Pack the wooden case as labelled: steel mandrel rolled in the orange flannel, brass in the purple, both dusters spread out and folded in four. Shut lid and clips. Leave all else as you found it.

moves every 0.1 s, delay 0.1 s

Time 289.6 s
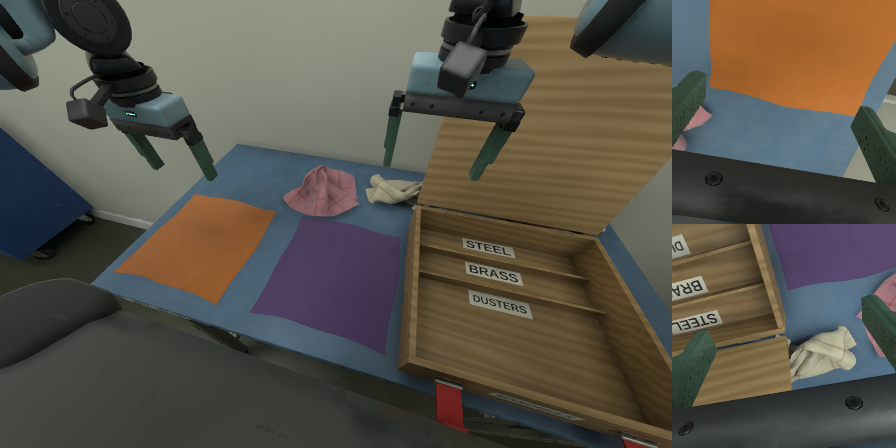C550 R530554317500600500404500528110e587512267 L425569336500600501404500528110e371513281 E516550

hold
E491497
E467491
E434481
E401472
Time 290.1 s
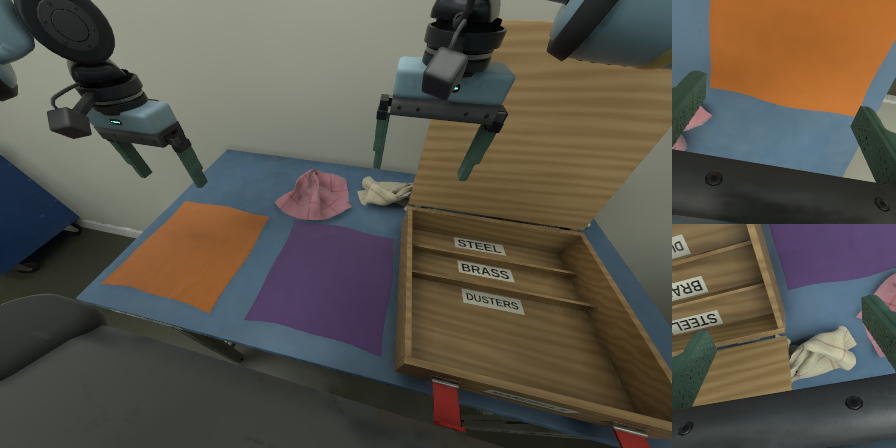C548 R520555320500600500401500517110e582513277 L414569327500600501401500517110e366514267 E510548

E378465
E369462
E375464
E396470
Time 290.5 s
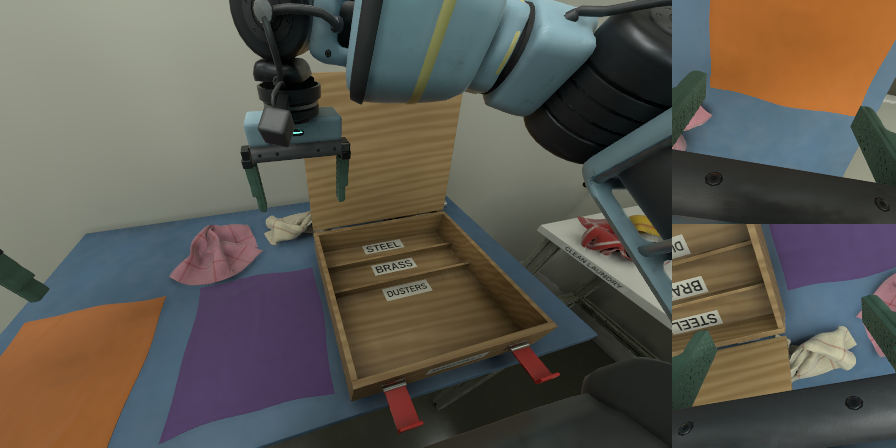C539 R471558318499600500407500464110e546516314 L376573271500600501407500464110e365517194 E479539

E430480
hold
hold
hold
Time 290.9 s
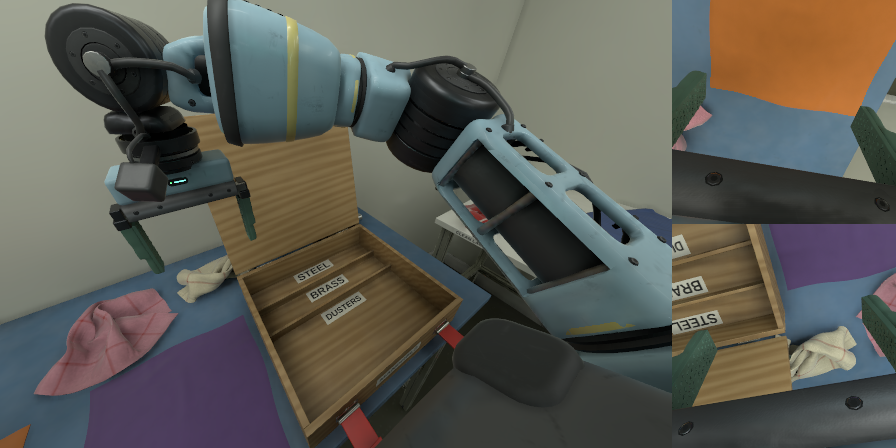C535 R451559310499600500418499443110e525518323 L369574241500600500417500444110e377519164 E466535

hold
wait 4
L499500499
L497499498501500500500
L495498496
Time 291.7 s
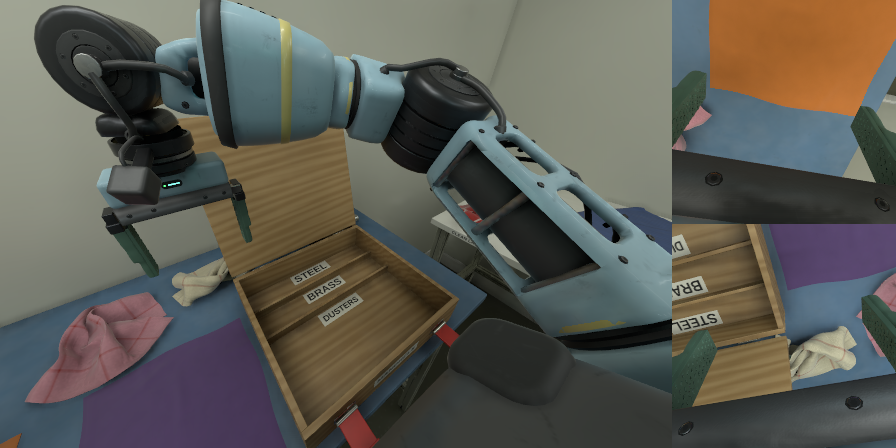C535 R450559309499600500418499443110e524518323 L369574240500600501418500443110e377519163 E465535

L494498495502500499500e502500493
L493498493502500499500e502501491
L492497492503500500500e502502489
L490497491503501499500e502503488
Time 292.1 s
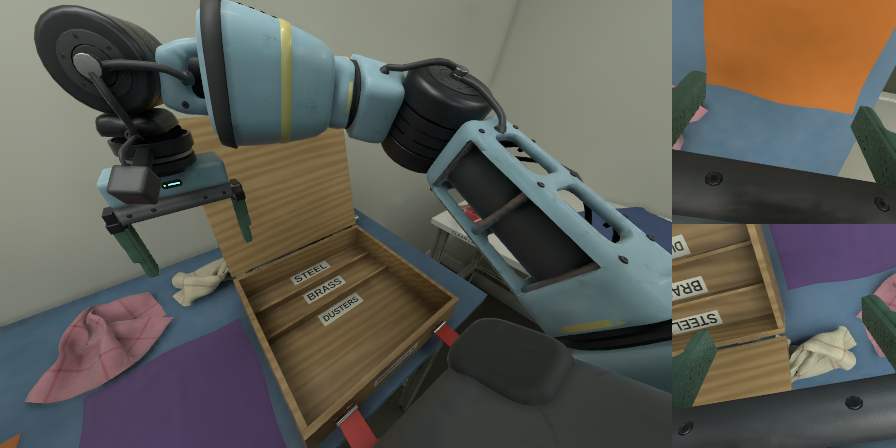C535 R450559309499600500418499443110e524518323 L366573237500600503418502443110e378520160 E465535

L489497490503501499500e503504486
L488497489504501499500e503506485
L488497488505501499500e503508484
L488498488506501498500e503509483
